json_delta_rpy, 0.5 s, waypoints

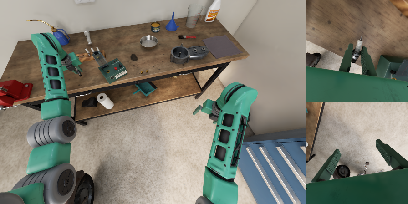R 525 -161 949, 0 0 -100, 0 -100 0, 104. L 459 669 967, 14 22 -97, 84 -54 0, 23. Camera 254 26 1497, 38 18 -91, 44 -90 0

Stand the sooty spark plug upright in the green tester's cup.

{"right": {"position": {"x": 0.3, "y": 0.5, "z": 0.2}, "rotation": {"roll": 0.1, "pitch": -0.1, "yaw": 0.0}}, "left": {"position": {"x": 35.9, "y": -74.4, "z": 50.6}, "rotation": {"roll": 29.6, "pitch": -17.3, "yaw": 2.5}, "grip": 0.00}}
